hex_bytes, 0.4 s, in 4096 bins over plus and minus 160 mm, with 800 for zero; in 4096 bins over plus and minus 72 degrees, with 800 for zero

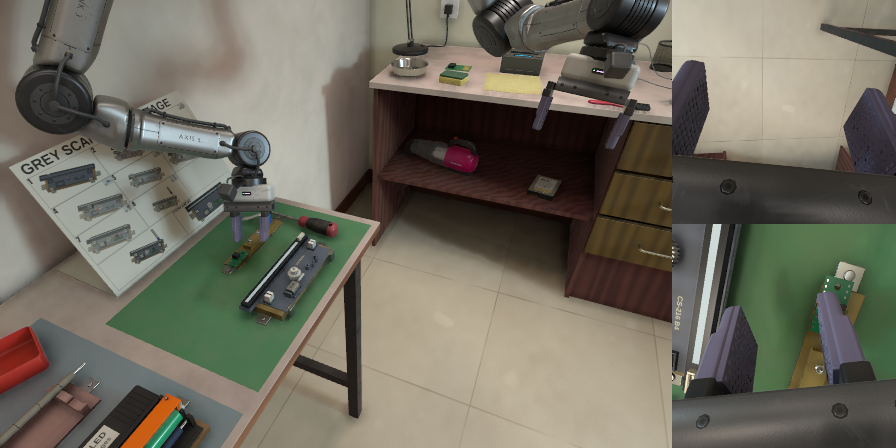R -197 545 707, -2 88 -48, -100 -2 1, 44. L 356 298 624, -24 94 -23, -84 -8 54, 94. Base. Camera 621, -2 60 80, 100 4 0

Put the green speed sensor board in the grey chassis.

7F89DC8CC6EE88B9F9896800800800800800800000800800800
